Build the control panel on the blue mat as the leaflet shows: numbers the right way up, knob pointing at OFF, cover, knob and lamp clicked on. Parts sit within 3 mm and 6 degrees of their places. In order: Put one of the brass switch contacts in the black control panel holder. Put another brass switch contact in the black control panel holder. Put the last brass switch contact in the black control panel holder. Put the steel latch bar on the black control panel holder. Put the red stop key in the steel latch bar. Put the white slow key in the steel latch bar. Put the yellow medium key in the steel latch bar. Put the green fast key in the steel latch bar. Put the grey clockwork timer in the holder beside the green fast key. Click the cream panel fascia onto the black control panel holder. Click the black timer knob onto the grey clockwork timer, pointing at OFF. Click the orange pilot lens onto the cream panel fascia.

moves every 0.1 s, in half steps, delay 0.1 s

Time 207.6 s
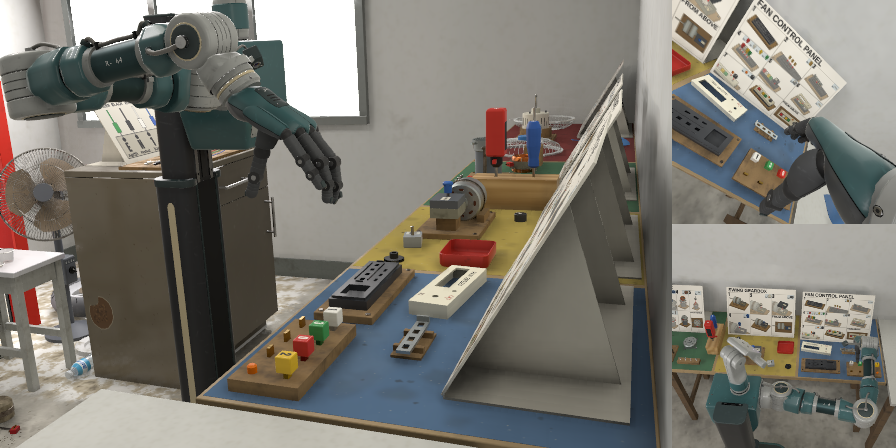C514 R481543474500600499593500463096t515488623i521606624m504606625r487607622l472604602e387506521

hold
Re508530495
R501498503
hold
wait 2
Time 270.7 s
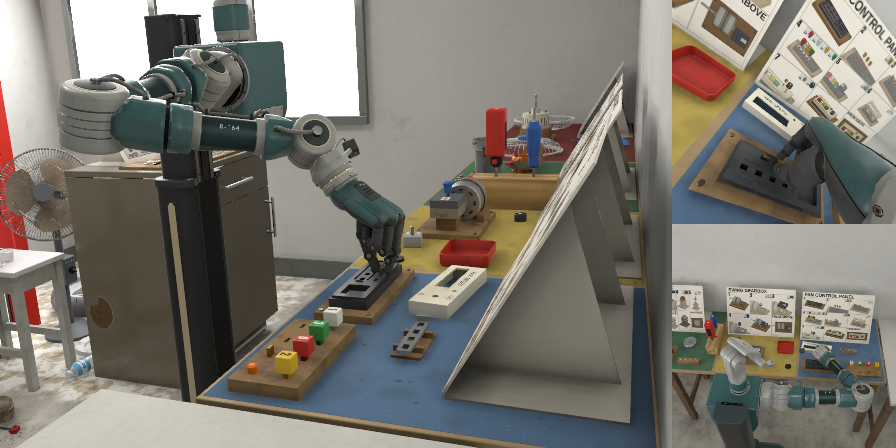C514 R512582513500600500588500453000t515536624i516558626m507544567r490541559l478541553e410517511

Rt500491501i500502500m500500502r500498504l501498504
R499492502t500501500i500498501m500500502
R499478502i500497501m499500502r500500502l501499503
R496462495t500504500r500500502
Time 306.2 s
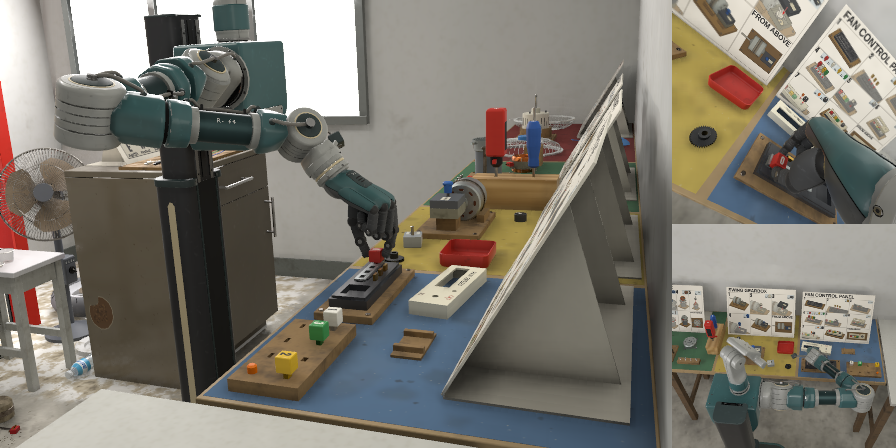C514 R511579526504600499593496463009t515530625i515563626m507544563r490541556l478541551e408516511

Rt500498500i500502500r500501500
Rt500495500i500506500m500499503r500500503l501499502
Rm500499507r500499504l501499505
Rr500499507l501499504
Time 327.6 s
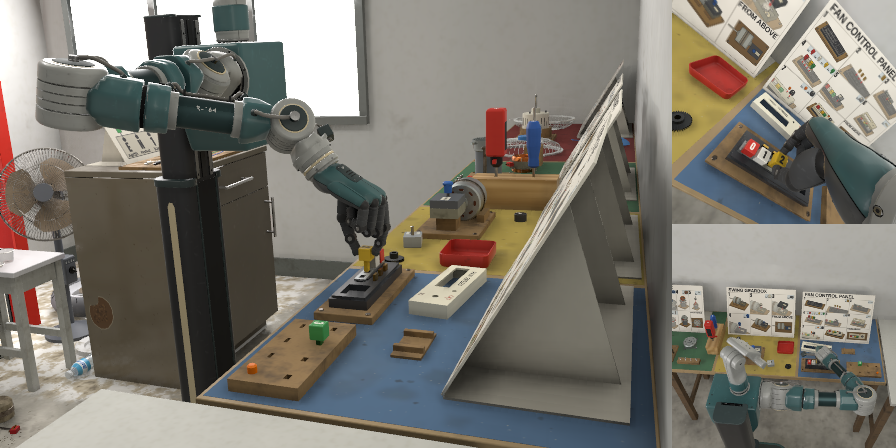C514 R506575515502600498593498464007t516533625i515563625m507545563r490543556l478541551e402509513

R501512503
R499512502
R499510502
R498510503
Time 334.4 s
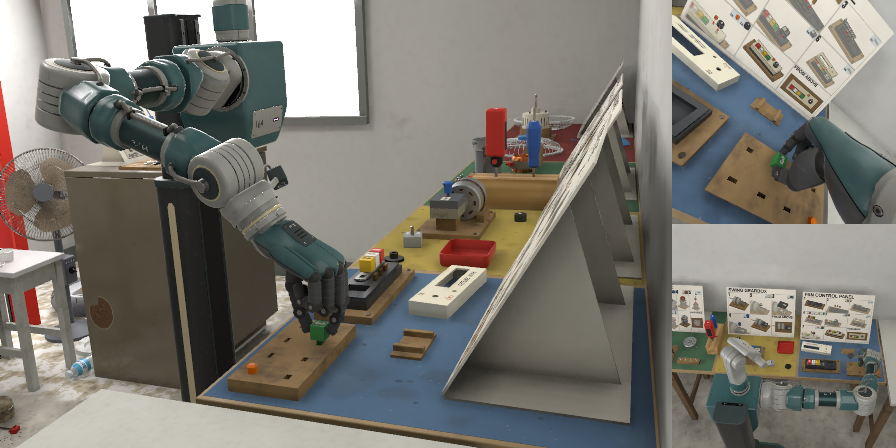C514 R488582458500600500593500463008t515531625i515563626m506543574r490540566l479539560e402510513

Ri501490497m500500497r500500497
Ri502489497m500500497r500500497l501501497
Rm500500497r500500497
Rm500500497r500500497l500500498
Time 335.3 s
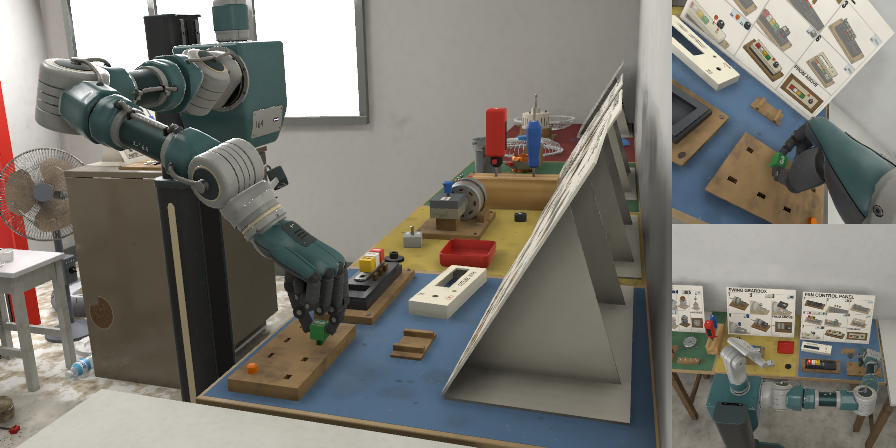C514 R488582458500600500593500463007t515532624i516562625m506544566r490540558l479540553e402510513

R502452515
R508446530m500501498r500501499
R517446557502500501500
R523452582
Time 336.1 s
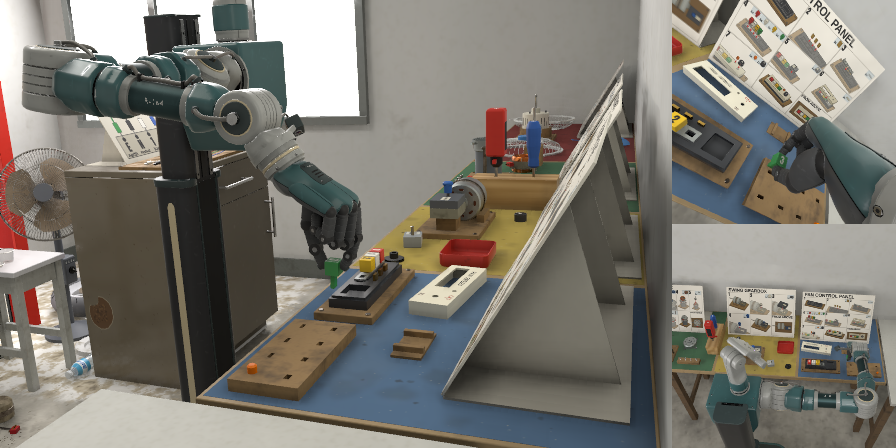C514 R495566481498600500593502462007t515532624i516562625m506545563r490543556l478542551e397504516

R531502612
R531508607
R527518591
R520524568502498501500
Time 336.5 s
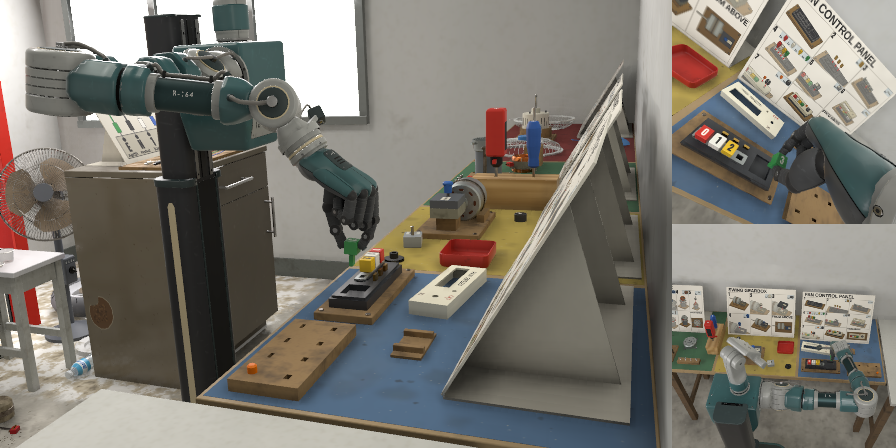C514 R501567500498600501593503462007t515532624i516562625m506545563r490543556l478542551e399505515

R512526542
R505522522
R499516509
R498510503
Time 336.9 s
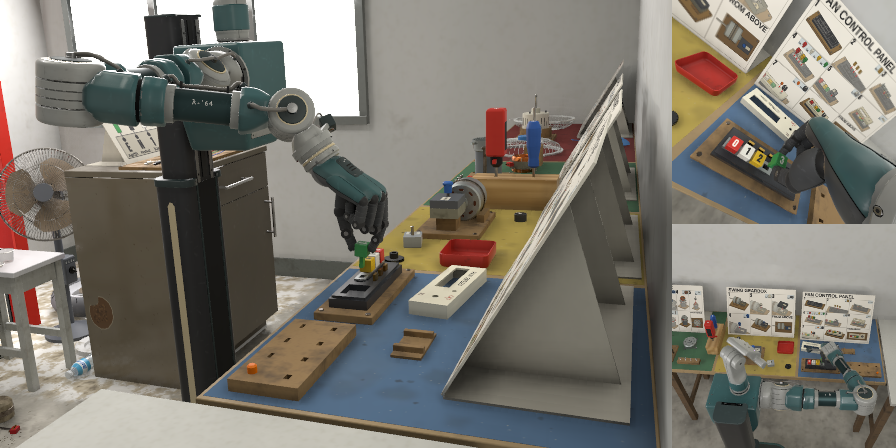C514 R505572509497600502593504463007t515532624i516562625m506545563r490543556l478542551e402509513

hold
R501500503
hold
hold
hold
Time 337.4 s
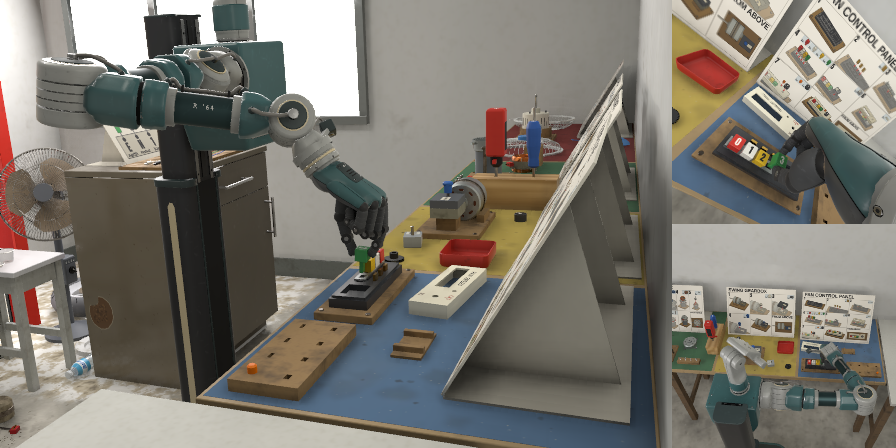C514 R505573509497600502593504463007t515532624i516562625m506545563r490543556l478542551e402509513

R499500502498502499500
R496504502495506492500
R495508504495506492500
R494510506
R498510503498500499500
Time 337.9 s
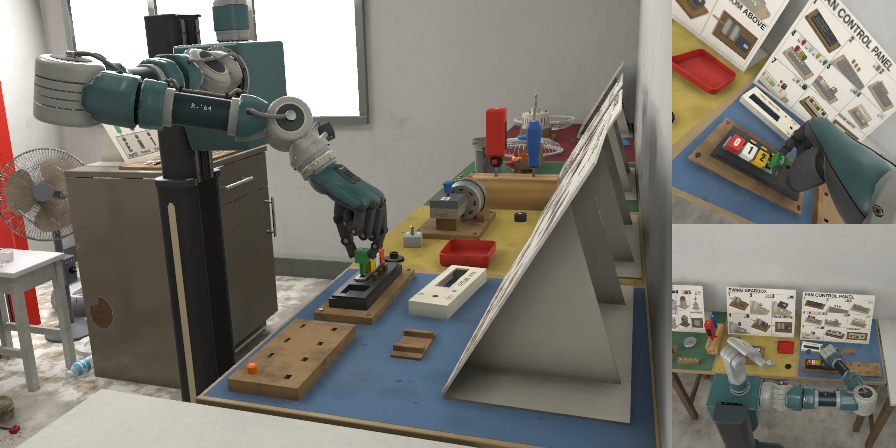C514 R504574509500600500592500460007t515532624i516562625m506545563r490543556l478542551e401508514

R499510502
R501510503
R500512504
R500512504
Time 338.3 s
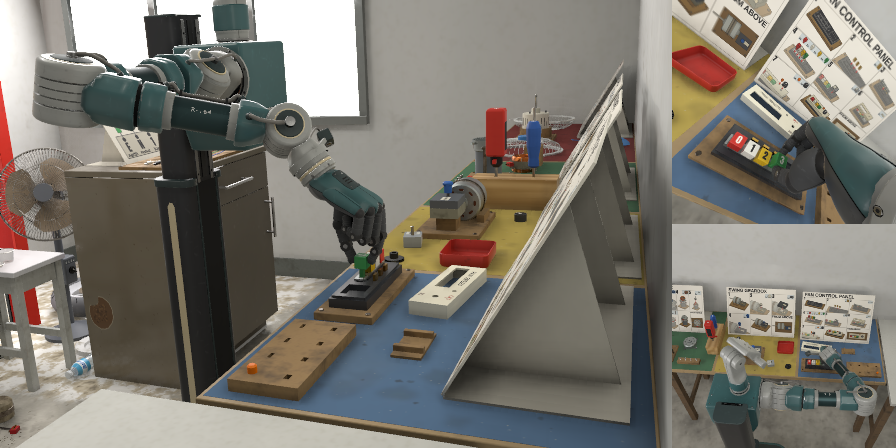C514 R504577509501600499592499460007t515532624i516562625m506545563r490543556l478542551e401508513

R499510502
R499508502
hold
hold
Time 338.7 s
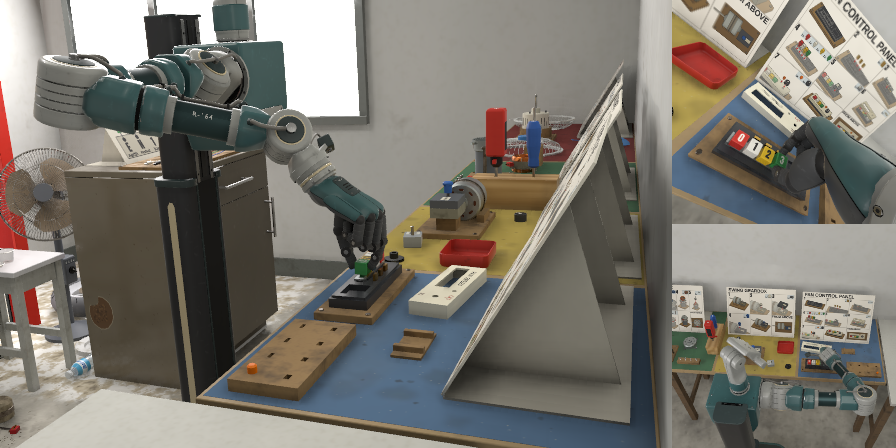C514 R504579509501600499592499461007t515532624i516562625m506545563r490543556l478542551e402509513

hold
Rt501507498i500494498
Rt500501500i500499500
Rt500499500i500501500
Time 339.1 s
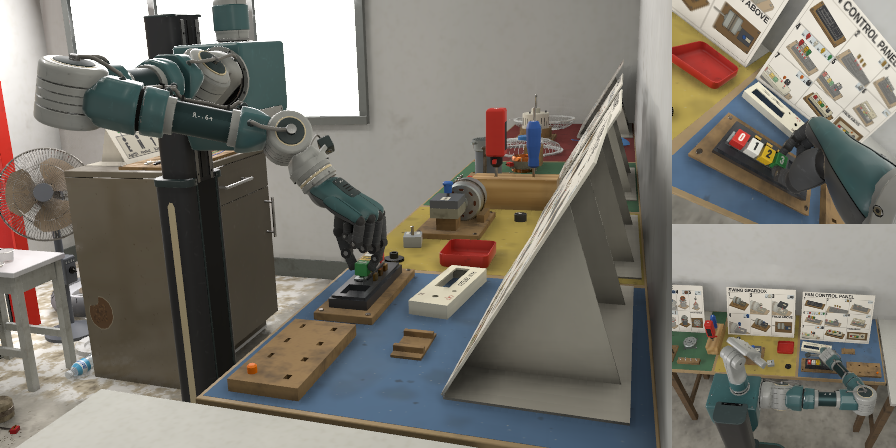C514 R504579509501600499592499460007t515531624i515562625m506545563r490543556l478542551e402509513

Rt500498500i500501500
Rt500498500i500502500
Rt500497500i500503500
Rt500495500i500505500m500500502r500499502l500499501
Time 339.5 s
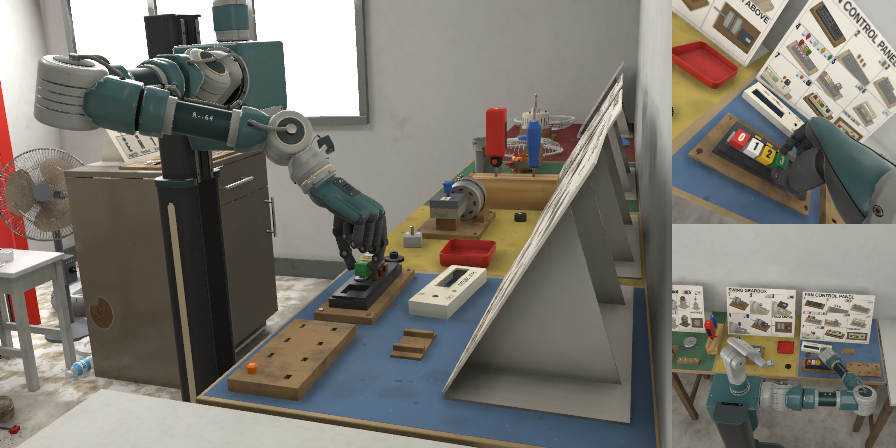C514 R504579509501600499592499461011t515529624i515564626m506545563r490543556l478542551e402509513

Rm500499507r500498506l501498505
Rm500499509r500499504l500498504
Rm500499507r500497505l501498506
R498494503m500499504r500498504
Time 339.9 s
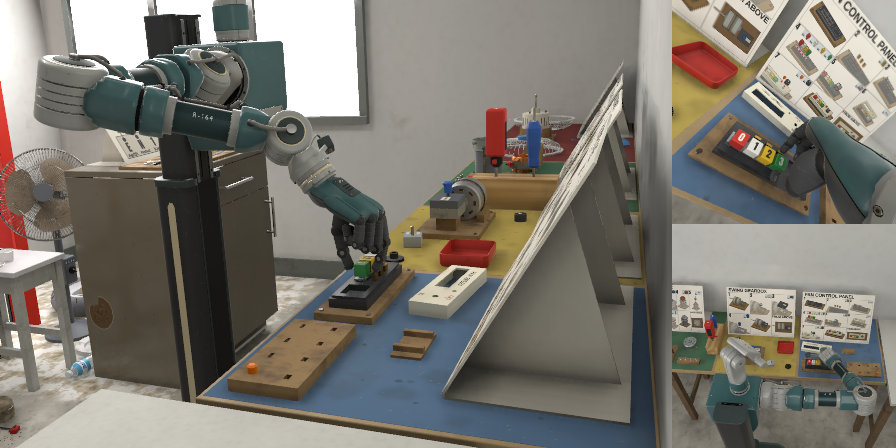C514 R504579509501600499592499460017t515525624i516569626m506543570r490541560l478540555e402509513

R498486503m500500502l501499504
R499476502m500500502r500500502
R501472503r500500502
R501474503
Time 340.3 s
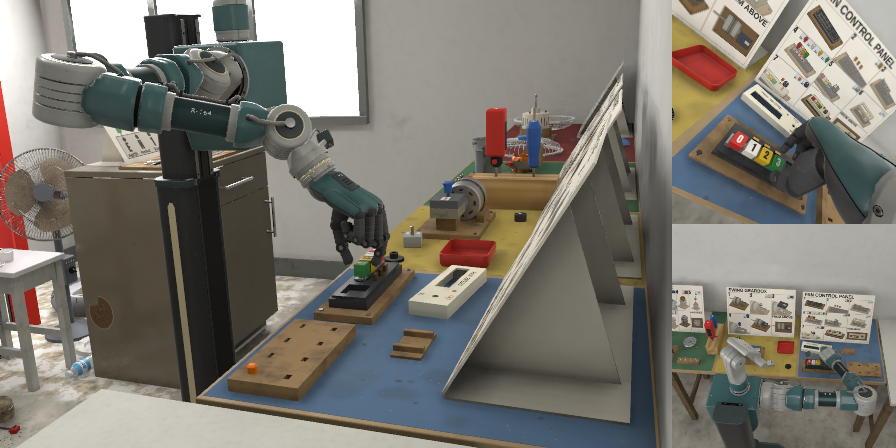C514 R504575509501600499592499460017t515524624i516569626m506543573r490539565l479539559e401508514

Rm500501501r500501501
R498494503r500501501
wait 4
R499500502
R500500500
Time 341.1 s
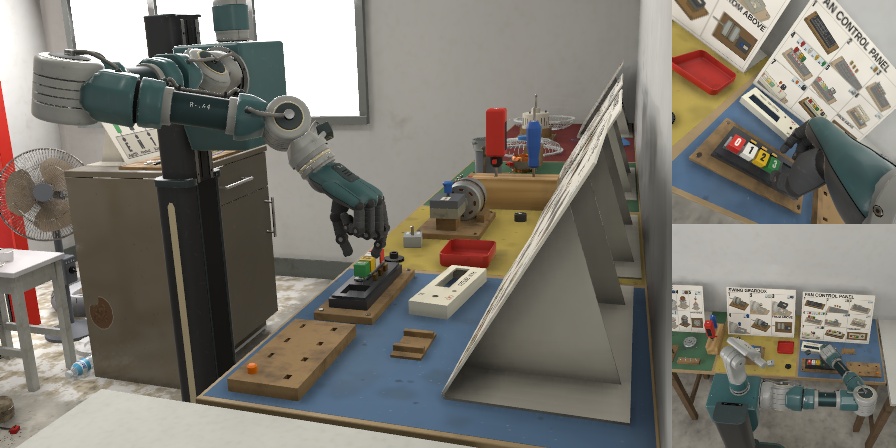C514 R504574510501600499592499460017t515524624i516569626m507544574r490540566l479539559e401507514

hold
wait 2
Rt500499500i500502500
Rt500492502i500510502m499500510
Rt500480502i502520502m498507529
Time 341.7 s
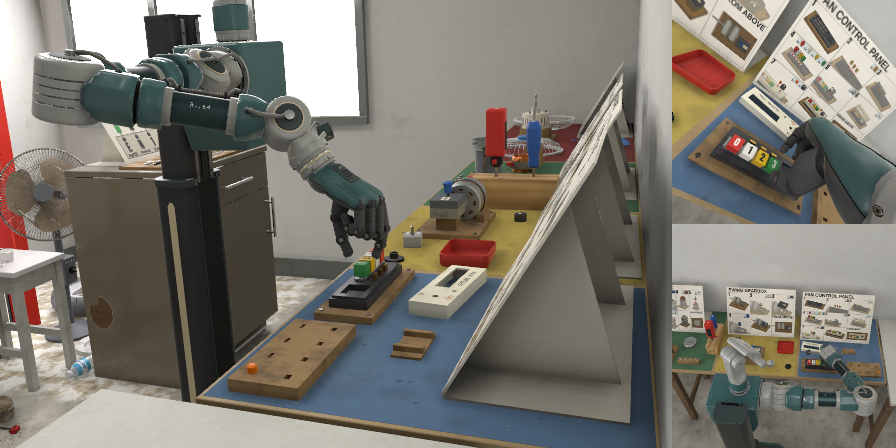C514 R504574509501600499592499460018t515524624i516570626m506544575r490540566l479539559e401507514

Rt500470499i505529499m497540547
Rt500472497i506524497m498553540
Ri506517497m500548520
Rm503530503
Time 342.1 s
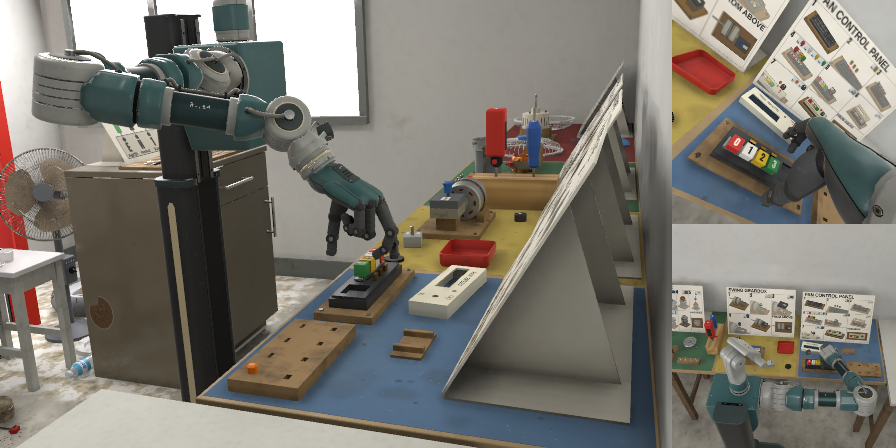C514 R504574509501600499592499460085t515493624i521600625m503585625r490540566l479539559e401507514

Rm503515499
Rt500499500m502508500
R499496506t500507501i500493501m501494500
R503486514500498500500t500511501i500488501m500487500
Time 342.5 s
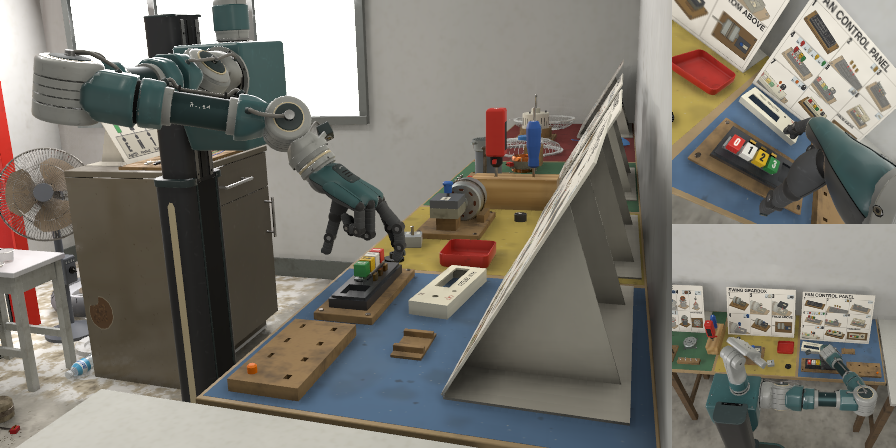C514 R504574509501600499592499460096t515488623i523606624m506606625r490540566l479539559e401507514

R510478529500496500500t500514501i500486501
R520474556500494500500i501489500m500489500
R528476578500492500500t500506500i501489500m500488500
R536480596500490500500i500489500m500488500
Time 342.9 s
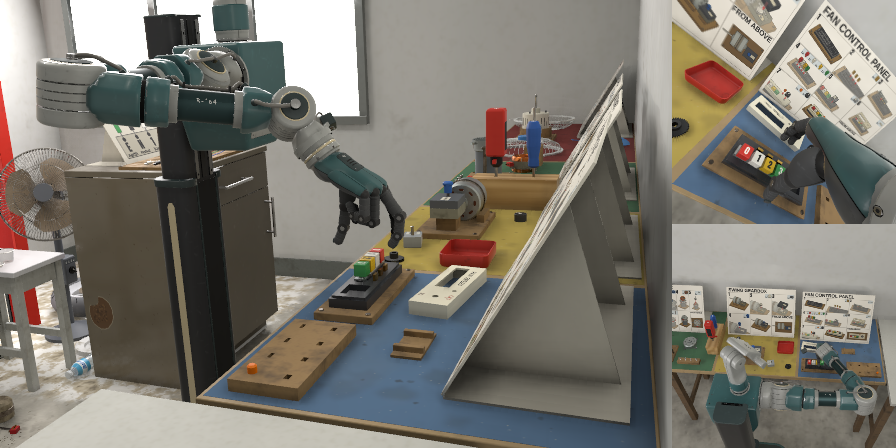C514 R507570517501600500593499463072t515503627i524589626m506591625r490540566l479539559e402509513

R540486605500490500500t500502498i500489500m500489500
R539492610500490500500t500507500i500495500m500495500e572556485
R539496610500490500500t500512500i500497500m500496500e583556489
R539498610500488500500t500507500i500496499m500497499e592558494
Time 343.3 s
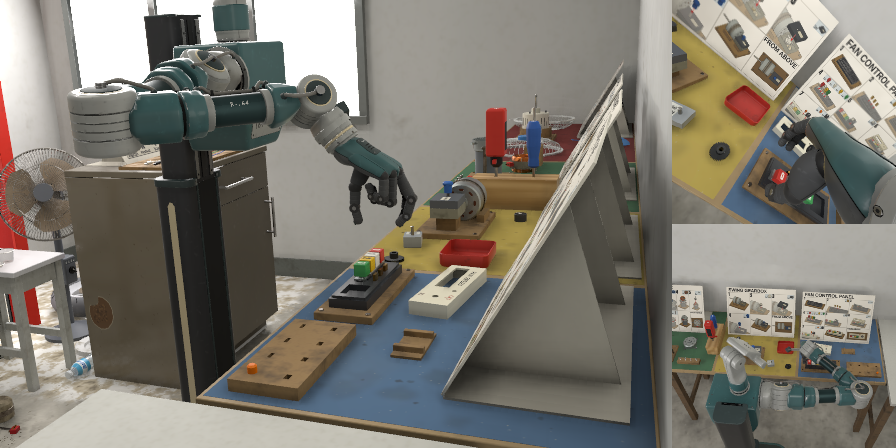C514 R515568537501600500595499469056t515508625i524578626m506579625r490540566l479539559e414519510

R539504610500488500500t500499500i500499500m500499500e600564504
R540508608500490500500t500502500e606560510
R538512607500490500500t500508499i500497500m500497500
R538518604500490500500t502525496i499489498m500489498r500500497l500501498
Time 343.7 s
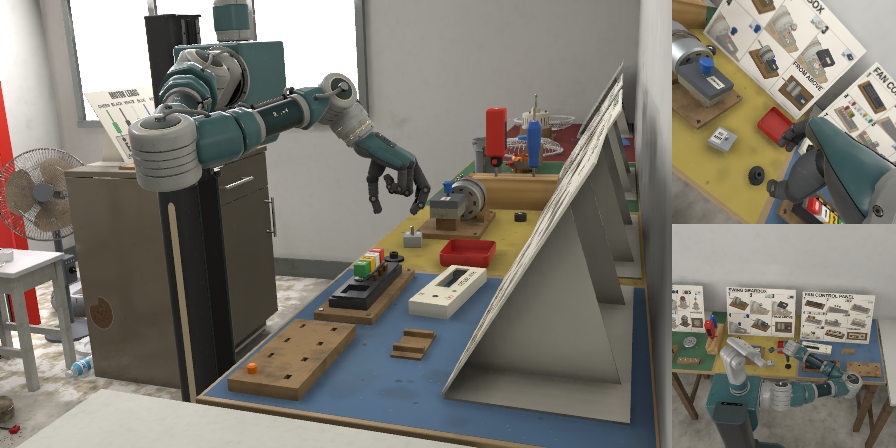C514 R524569558501600500597500476050t515513625i524577626m506577625r490540566l479539559e434532510

R534524595500492500500t500502500i500501500m500500501r500500501l500500501
R526532576500494500500m500504501r500500501l500500501
R518534555500496500500
R509530528i500502500
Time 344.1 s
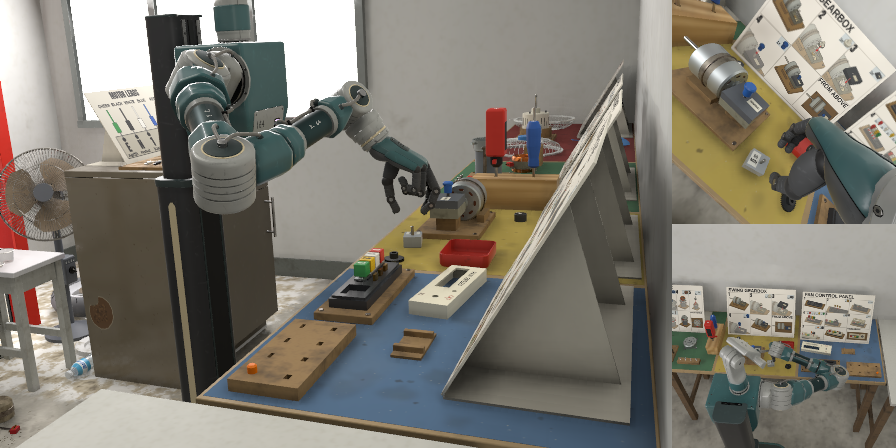C514 R530575575500600500598500482042t515519624i524576625m506576626r490540566l478539560e454542516

R502522513
R500514504
R501508503
R499504502
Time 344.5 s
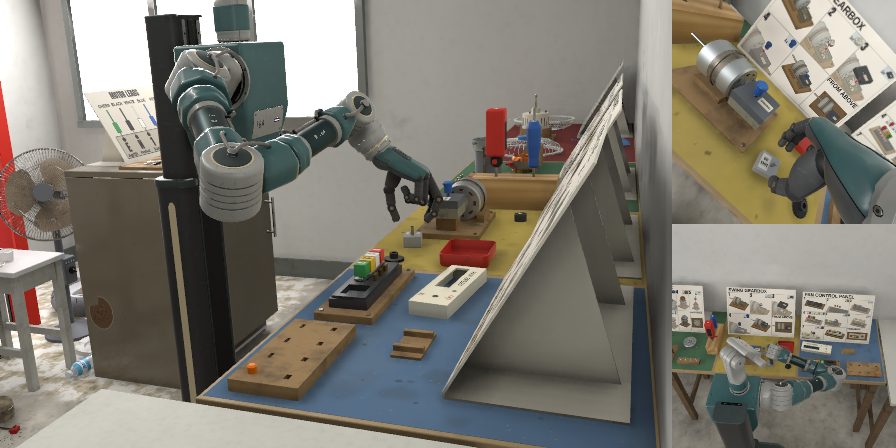C514 R531579578500600500598500482045t515517624i524577625m506577626r490540566l478539560e456546518

R499502502
hold
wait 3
R498504503
R500508504
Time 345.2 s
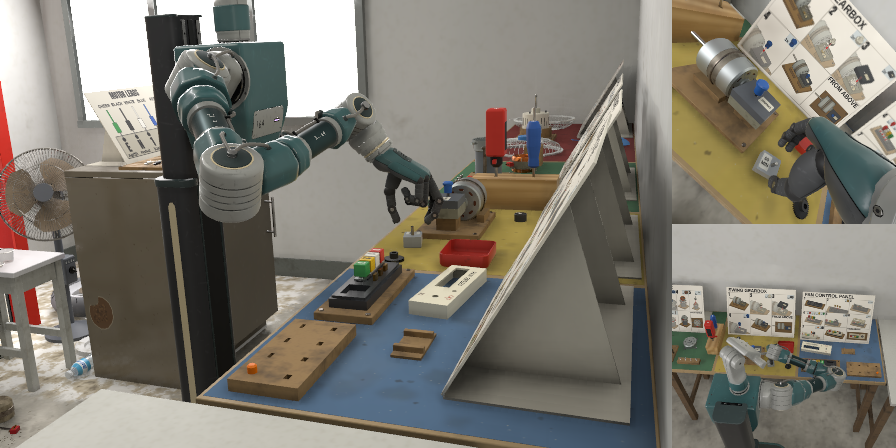C514 R531579578500600500598500482045t515517624i524577625m506577626r490540566l478539560e456546519

R500510504
R501510503
R501510503498498499500
R501510503
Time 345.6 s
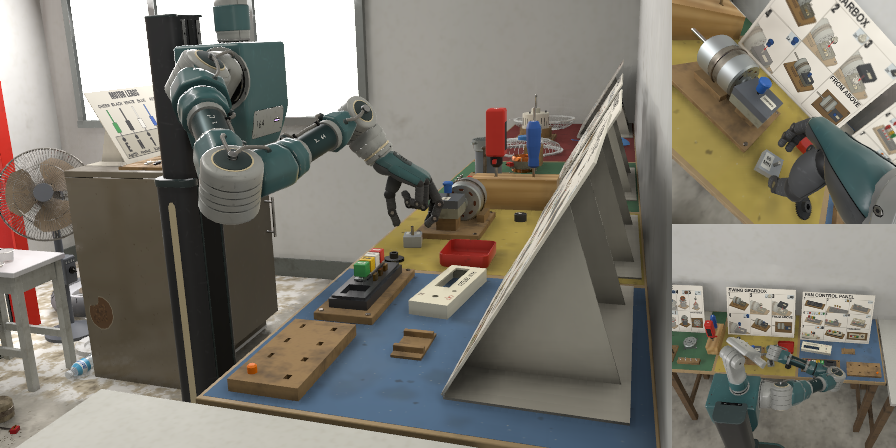C514 R531581578500600500598500482045t515517624i524577625m506577626r490540566l478539560e455547519

R500508504
R500510504
R500510504
R501510503
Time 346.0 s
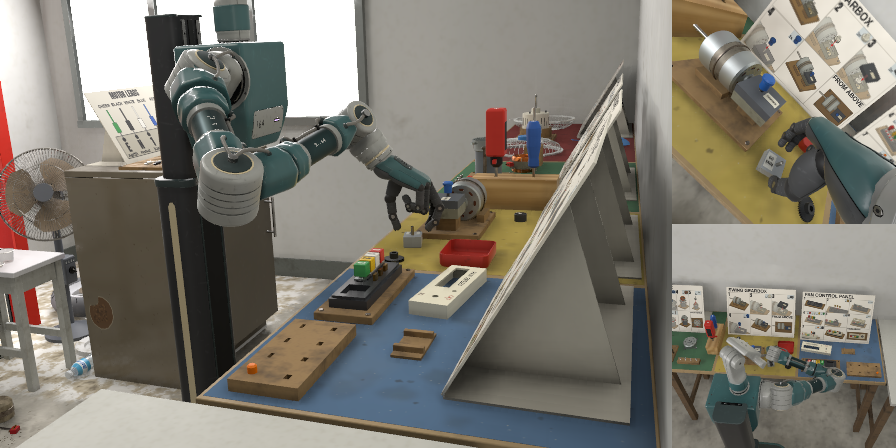C514 R532583578500600500599499483045t515517624i524577625m506577626r490540566l478539560e455548519

R499510502
R498510503
R498510503
R501510503
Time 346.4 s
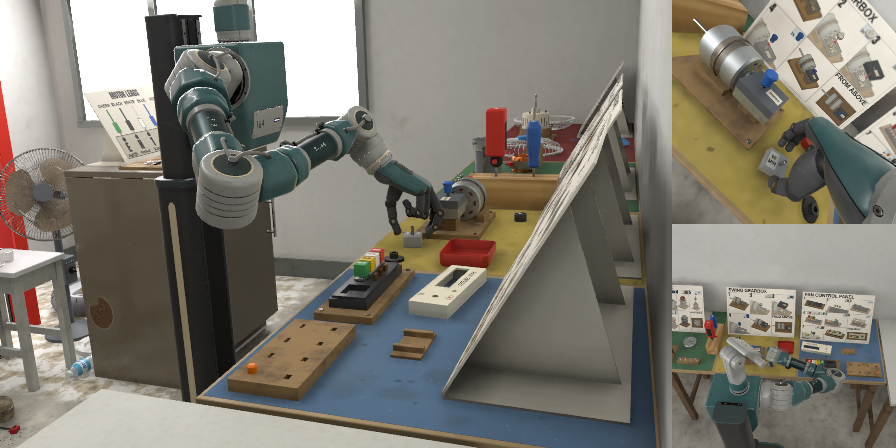C514 R532586578500600500599500483045t515517624i524577625m506577626r490540566l478539560e454549520

R501510503
R499510502
hold
hold
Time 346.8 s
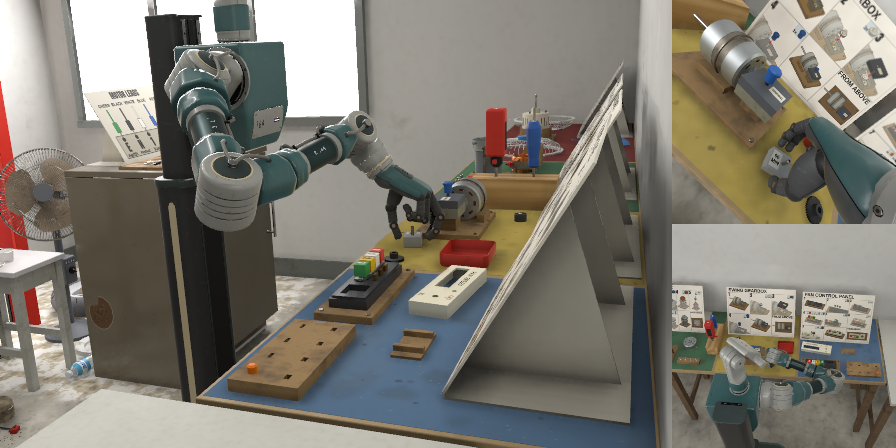C514 R532588578500600500599500483045t515517624i524577625m506577626r490540566l478539560e454550520

hold
Rt500505500i500496500m500496500
Rt500506500i500495500m500495500
Rm500494500
Rt500505500i500495500m500494500
